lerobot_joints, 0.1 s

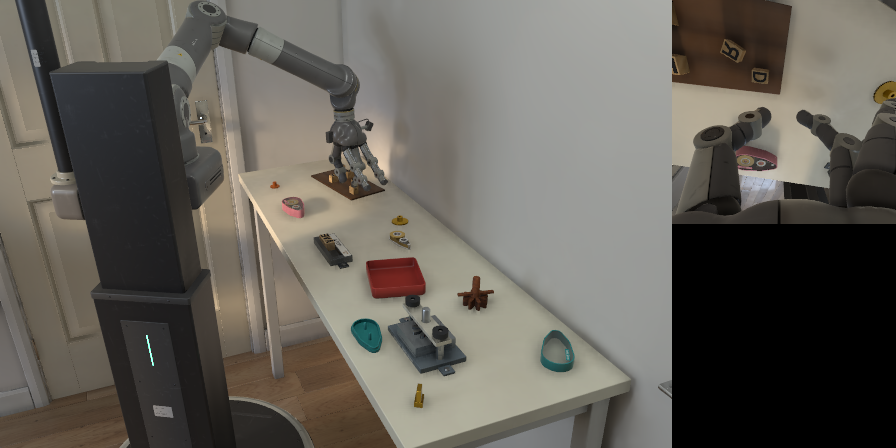R joints -8 67 -63 99 46 70 35, 513 -333 77, -5 -4 -100, -68 -73 6, 34, tips 0 -30 176, 30 123 158, 0 28 178, -30 122 159. Torso joints 862. Base. Camera -1171 -641 749, 88 19 -43, 18 -98 -5
{"j1.pos": -8.2, "j2.pos": 67.4, "j3.pos": -62.7, "j4.pos": 98.9, "j5.pos": 46.3, "j6.pos": 70.3, "j7.pos": 35.3, "grip.pos": 22, "thumb_x.pos": 0.0, "thumb_y.pos": -29.8, "thumb_z.pos": 175.6, "index_x.pos": 30.3, "index_y.pos": 123.3, "index_z.pos": 158.3, "middle_x.pos": 0.0, "middle_y.pos": 27.6, "middle_z.pos": 178.2, "ring_x.pos": -30.3, "ring_y.pos": 122.2, "ring_z.pos": 159.3, "t1.pos": 861.6, "forward.pos": 0.0, "left.pos": 0.0, "turn_left.pos": 0.0}

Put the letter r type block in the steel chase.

{"j1.pos": -7.1, "j2.pos": 73.1, "j3.pos": -64.7, "j4.pos": 87.0, "j5.pos": 44.9, "j6.pos": 78.1, "j7.pos": 54.4, "grip.pos": 23, "thumb_x.pos": 0.0, "thumb_y.pos": -29.6, "thumb_z.pos": 175.6, "index_x.pos": 30.3, "index_y.pos": 124.9, "index_z.pos": 156.8, "middle_x.pos": 0.0, "middle_y.pos": 27.7, "middle_z.pos": 178.2, "ring_x.pos": -30.3, "ring_y.pos": 124.9, "ring_z.pos": 156.6, "t1.pos": 861.6, "forward.pos": -0.1, "left.pos": 0.0, "turn_left.pos": 0.0}
